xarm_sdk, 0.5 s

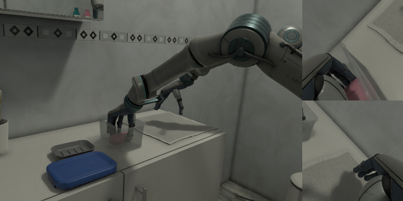R 673 36 884, -4 11 -99, 98 22 -2, 93, tips 15 -10 122, 21 103 119, 4 105 123, -13 105 119, -28 102 98. L 698 276 830, 1 7 -100, -99 15 0, 49, tips 16 -14 122, 21 -77 123, 4 -79 122, -12 -76 120, -28 -75 108. Camera 107 865 1167, 60 -76 -24, -77 -63 6
right.set_servo_cartesian([673.0, 35.9, 884.2, -179.0, -6.6, 102.4])
right.set_gripper_position(850)
right.move_thumb(14.8, -9.8, 122.0)
right.move_index(21.3, 103.4, 119.0)
right.move_middle(3.9, 105.1, 122.9)
right.move_ring(-12.5, 105.4, 119.4)
right.move_little(-28.4, 101.5, 98.4)
left.set_servo_cartesian([697.7, 276.4, 829.6, -179.9, 4.2, -98.7])
left.set_gripper_position(451)
left.move_thumb(15.5, -13.7, 122.4)
left.move_index(21.2, -77.1, 123.1)
left.move_middle(4.3, -79.2, 122.3)
left.move_ring(-12.4, -75.6, 120.0)
left.move_little(-27.7, -74.5, 107.7)

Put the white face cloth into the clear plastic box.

right.set_servo_cartesian([689.4, 5.4, 872.1, -179.4, 0.6, 94.2])
right.move_thumb(14.8, -9.7, 122.0)
right.move_index(21.3, 103.4, 119.1)
right.move_ring(-12.6, 105.3, 119.5)
left.set_servo_cartesian([697.8, 276.6, 828.6, -180.0, 4.0, -98.7])
left.set_gripper_position(317)
left.move_thumb(16.1, -31.1, 118.8)
left.move_index(20.8, -63.4, 121.3)
left.move_middle(4.3, -76.8, 121.8)
left.move_ring(-12.2, -71.6, 119.7)
left.move_little(-27.6, -74.6, 108.0)
